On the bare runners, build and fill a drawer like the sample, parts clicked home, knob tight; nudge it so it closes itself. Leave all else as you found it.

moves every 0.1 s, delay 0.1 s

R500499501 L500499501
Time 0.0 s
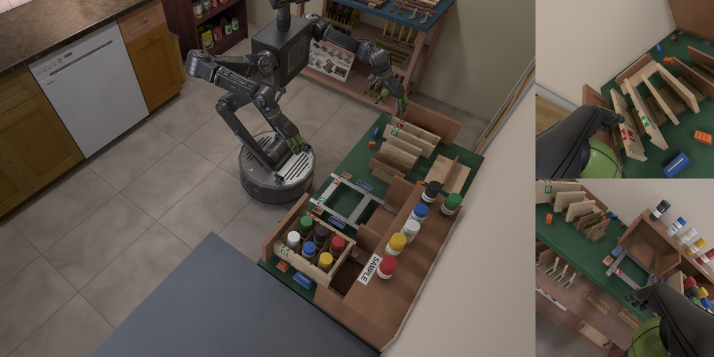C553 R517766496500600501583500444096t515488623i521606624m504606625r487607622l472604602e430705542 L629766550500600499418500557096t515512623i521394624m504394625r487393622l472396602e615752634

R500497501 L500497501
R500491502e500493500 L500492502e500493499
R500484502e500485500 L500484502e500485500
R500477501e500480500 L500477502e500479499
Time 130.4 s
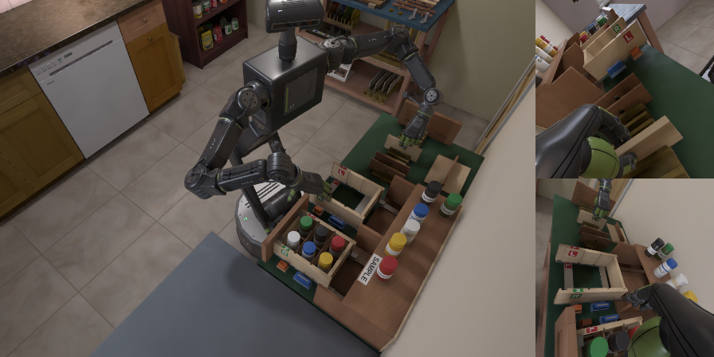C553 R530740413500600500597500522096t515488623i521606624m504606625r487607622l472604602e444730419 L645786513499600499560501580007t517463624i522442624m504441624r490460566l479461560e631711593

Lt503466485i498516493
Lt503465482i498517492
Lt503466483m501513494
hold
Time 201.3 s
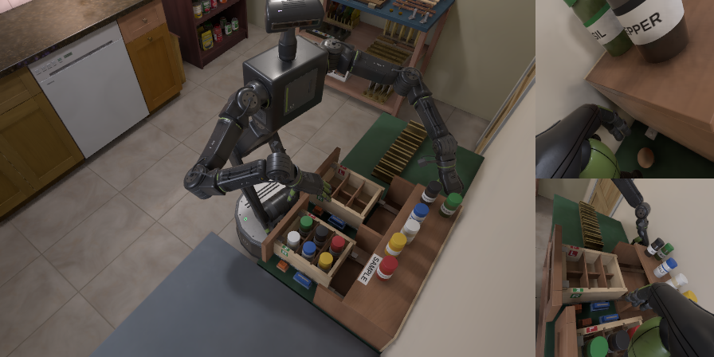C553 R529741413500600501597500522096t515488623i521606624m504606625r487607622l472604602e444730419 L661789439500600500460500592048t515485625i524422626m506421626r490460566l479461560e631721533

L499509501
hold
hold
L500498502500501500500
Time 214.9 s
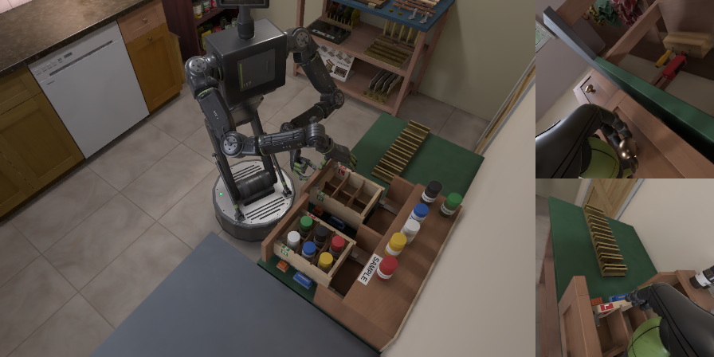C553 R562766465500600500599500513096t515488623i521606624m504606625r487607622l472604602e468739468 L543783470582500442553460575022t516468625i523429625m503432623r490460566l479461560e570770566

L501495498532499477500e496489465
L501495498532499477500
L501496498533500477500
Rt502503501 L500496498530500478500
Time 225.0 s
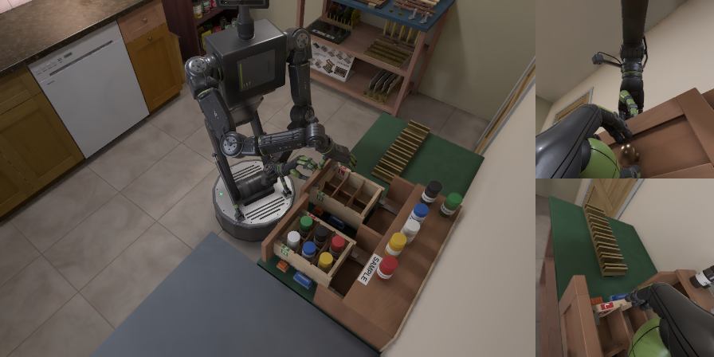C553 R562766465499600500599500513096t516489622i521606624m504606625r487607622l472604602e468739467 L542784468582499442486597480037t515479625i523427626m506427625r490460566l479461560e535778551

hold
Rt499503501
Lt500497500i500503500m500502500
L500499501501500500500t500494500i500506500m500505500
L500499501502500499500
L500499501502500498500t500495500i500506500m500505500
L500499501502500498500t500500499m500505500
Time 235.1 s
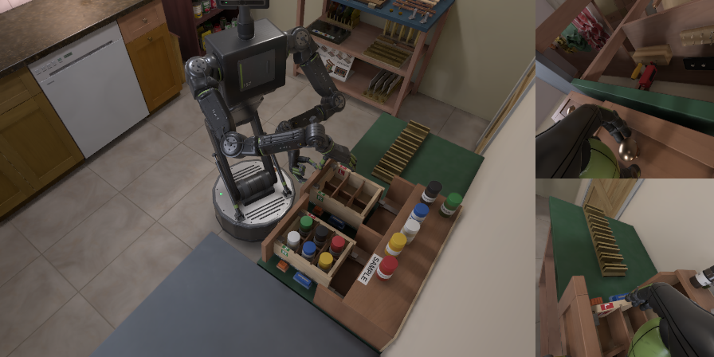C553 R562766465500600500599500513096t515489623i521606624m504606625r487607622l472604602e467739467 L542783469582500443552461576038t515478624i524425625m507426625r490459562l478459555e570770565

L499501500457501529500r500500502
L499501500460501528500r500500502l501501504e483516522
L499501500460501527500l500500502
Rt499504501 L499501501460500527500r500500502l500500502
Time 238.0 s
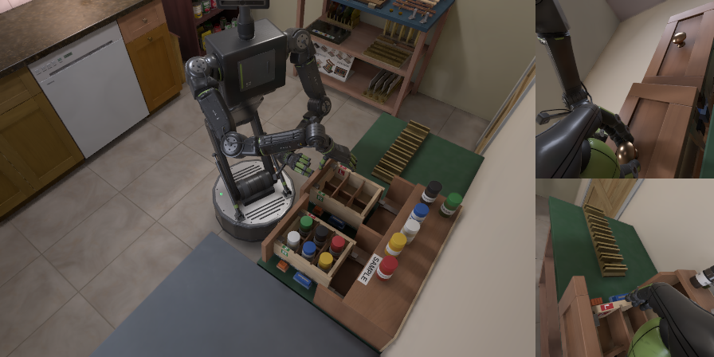C553 R562766465500600500599500513096t515488622i521606624m504606625r487607622l472604602e468739467 L542785469582500443542567561022t517473624i524437624m506435624r490460561l479461555e560778569

L501496501542500470500i499509497r500500497l500500498e530485508
L501496501541500470500e526484497
L501496501541500470500t497480493r500499498l500499498e519485489
L500496500541500471500e512486481
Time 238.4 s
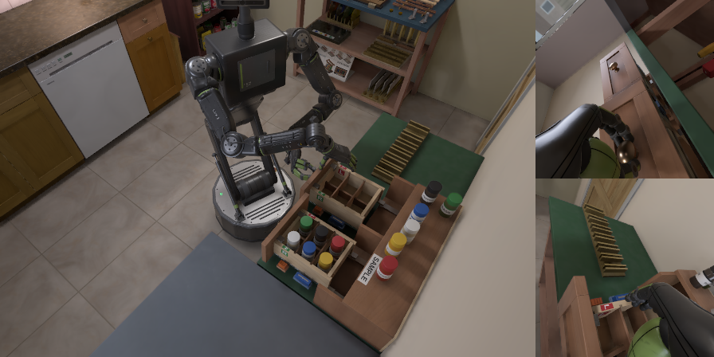C553 R562766465499600500599501513096t515489623i521606624m504606625r487607622l472604602e468739467 L543784469582500443557497582022t518472624i524436625m506434624r491460558l479461553e570772570

L499496500542500470500e506485470
L499496500544501469500t497482494i498510497m500510497r499499499l500499499e500485461
L498496500546500469500e492485455
Rt500504500 L497496499546500468500e484484452
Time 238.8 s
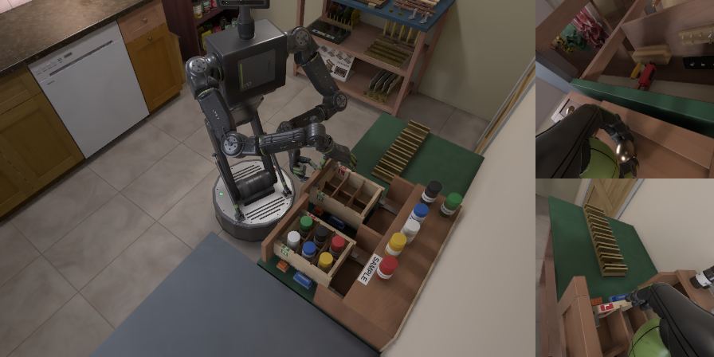C553 R562766465499600500599501513096t514489622i521606624m504606625r487607622l472604602e468739467 L543784469582499443539428557020t515470623i525436625m507434625r490459557l479459552e570766555

L497497499536500475500m499511496r500499499l500499499e483487461
L497497499518500488500
Rt500505501
L497498500
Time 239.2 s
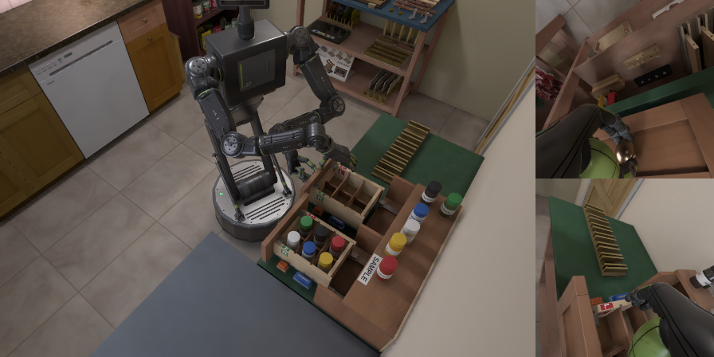C553 R562766465499600500599501513096t514489622i521606624m504606625r487607622l472604602e468739467 L543783469582500442520406529020t515470623i525436625m506434625r490458556l478458551e566762545

hold
Rt501505502
Lt500484495i497511496r500499499
hold
Rt502504501 L499499500500500500500
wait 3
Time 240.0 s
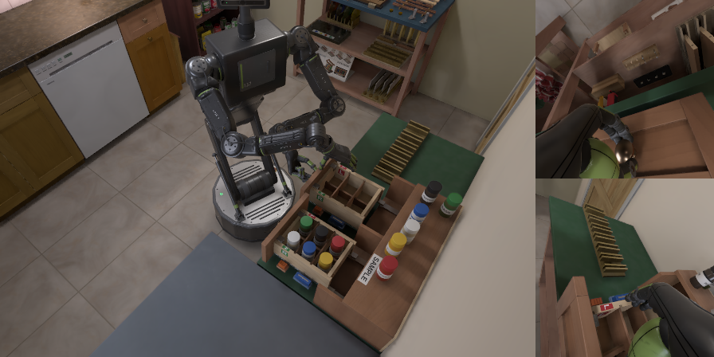C553 R562766465499600500599501513096t515489622i521606624m504606625r487607622l472604602e468739467 L543784469582500442520406528020t515470623i523436625m506434625r490457556l478458551e566762545

L497498500497500502500t500489497i499508498m500508497
L497498499494500504500t500497499i500502499m500502499
L497498499491500506500t500501500i500499500m500499500
L497499499486500510500t500503500i500497500m500497500
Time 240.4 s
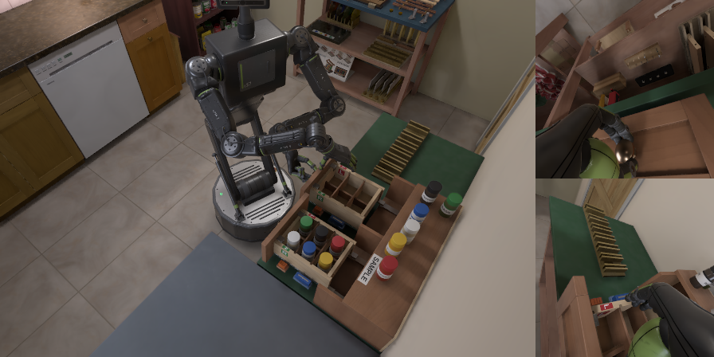C553 R562766465499600500599501513096t515489622i521606624m504606625r487607622l472604602e468739467 L543784469582500442523408533022t516470623i524435625m506433626r490457556l478458551e567763547

L498499499473500519500t499506500i499496500m500495500r500500501
L499500501461500527500t499508501i499495500m500494500r500503503l500501501
L500501502455500531500t500506501i499495500m500496500r500502506l500502505
L500501501454500532500r500501504l500501504e503515541
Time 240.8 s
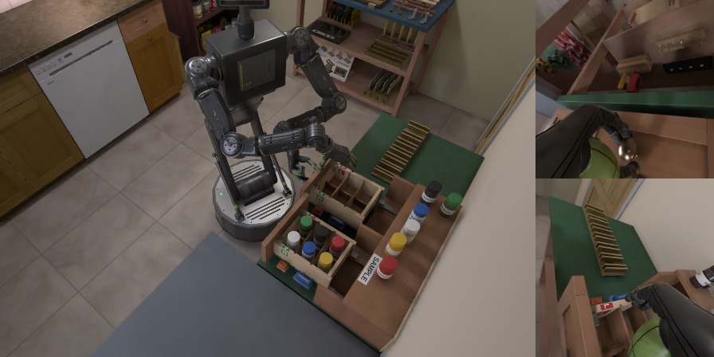C553 R562766465500600500599500513096t516489622i521606624m504606625r487607622l472604602e467739467 L542783469582500443546441566034t515477624i524429625m506427626r490459557l478459551e571768562

L499501501456501530500i500499500r500500506l501501506
L499501500458501529500
L499501500459501528500r500500504l501501504
L498501500459501527500l500500502
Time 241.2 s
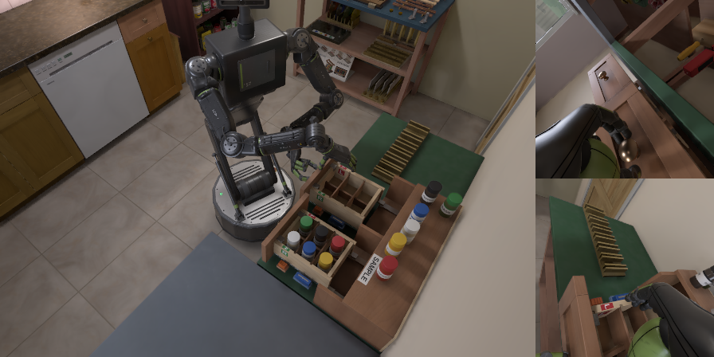C553 R562766465500600500599500513096t516489622i521606624m504606625r487607622l472604602e468739467 L543784469582501443556515581038t515479624i523427625m506427626r490460564l479461558e566775573

L498501500459500528500r500500502
L498501500457500530500l500500501
L498500500455500531500
L498499500454501532500
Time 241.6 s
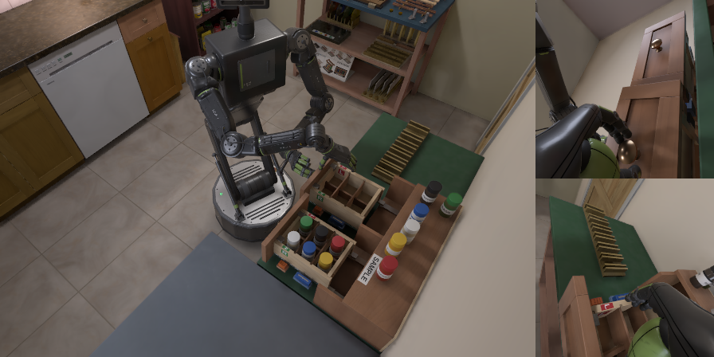C553 R562766465499600500599501513096t516489622i521606624m504606625r487607622l472604602e468739467 L543784469582500443535579550037t515479624i523427625m506427626r490460566l479461560e553780567

L498499500455501532500
L498499500455500532500e453497462
L498499501465499525500e466492466
L499498501483499512500
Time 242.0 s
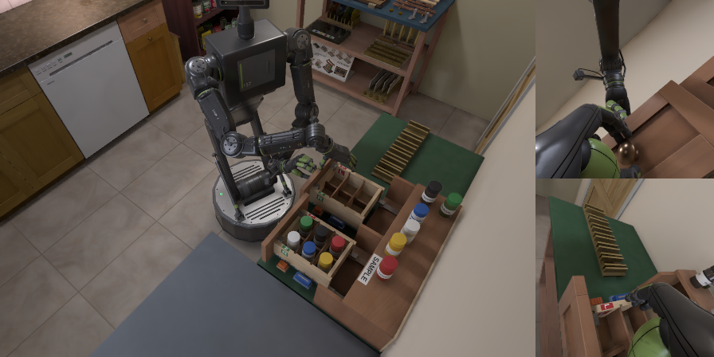C553 R562766465500600500599500513096t516489622i521606624m504606625r487607622l472604602e468739467 L542784468581499442493599488037t515479624i523427625m506427626r490460566l479461560e535780553

Rt500503500 L501499501496499504500
Rt499503500
L500499501500500500500
hold
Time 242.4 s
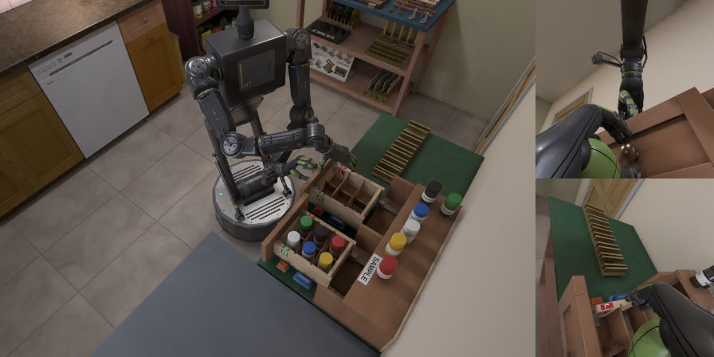C553 R562766465500600500599500513096t516489622i521606624m504606625r487607622l472604602e468739467 L542784469582499442486597480037t515479624i523427625m506427626r490460566l479461560e535779552

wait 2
Rt499503501
Lt500496500i500504500m500505499
L500499500501500500500
L500499500502500499500t500496500i500504500m500505500e505498498
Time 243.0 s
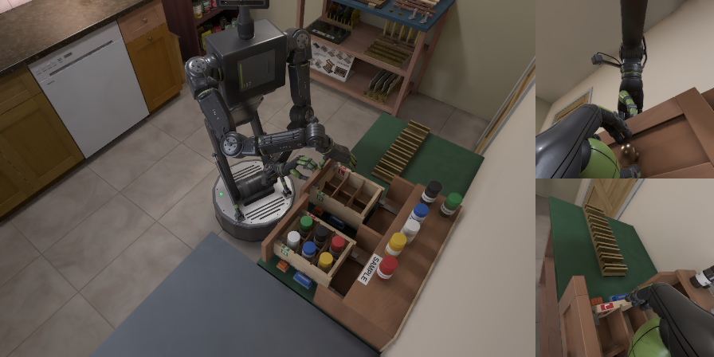C553 R562766465500600500599500513096t516488622i521606624m504606625r487607622l472604602e468739467 L542784468582500442487597481032t515476624i523430625m506430625r490460566l479461560e535779552

L500499501502500498500t500496500i500504500m500504500
L501499501503500498500i500504500m500504500
Rt499504501 L500499501506500496500t500501500i500504500
L500499501511500492500t500494498i500502499m500503499r500500499l500500499e510503510
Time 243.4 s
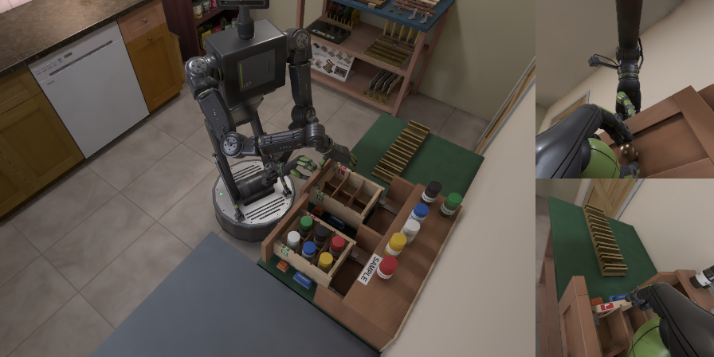C553 R562766465500600500599500513096t515489622i521606624m504606625r487607622l472604602e468739467 L542784468582500442491599486027t516475624i523434625m506433625r490460566l479461560e537779553

L501499501524500483500t500485496i499505499m500506498r500500497l500500497
L501500501537500474500t501482495i499505498m500506497l501500497
L501499502543500469500t500488497i500502499m500505498r500500497
L501498502545500468500t499486497i500503499m500506498r500500497l501499497
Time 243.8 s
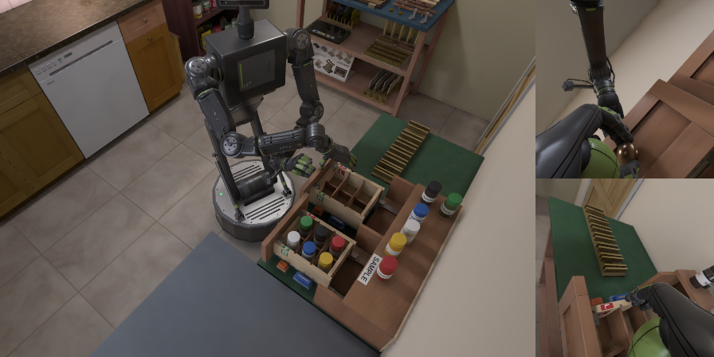C553 R562766465500600500599500513096t516488622i521606624m504606625r487607622l472604602e468739467 L542784468582501443523591534023t517473624i523436624m506434624r490460563l479461557e551779563

L501498502545500468500t498484496i500504499m500507498e542488524
Rt498504500 L501498501544500468500t498482495i499506499r500500497
L501497501543501469500t498481494i499507498m500509497r500500497l500500498e531484507
L500496501542501470500l500500498e526483498
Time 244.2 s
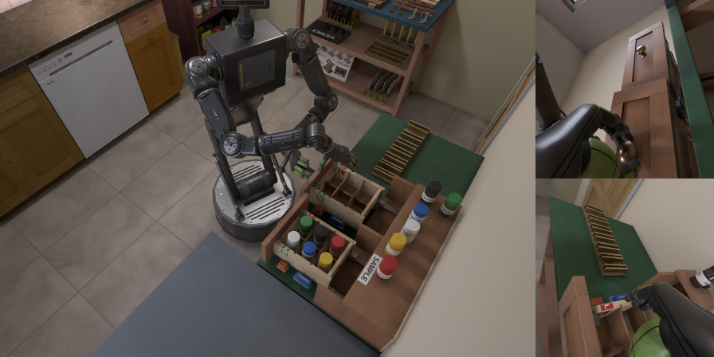C553 R562766465500600500599500513096t515489622i521606624m504606625r487607622l472604602e468739467 L542785469582500443554534577022t518472624i524436625m506434625r491460560l479460554e566774571

Rt499504501 L500496500541500470500t497480493i499510497m500511496r499499497l500500498e518485489
L500496500541500470500l500499498e511486480
L499496500542500470500e506485470
L499496500544500469500e499484461
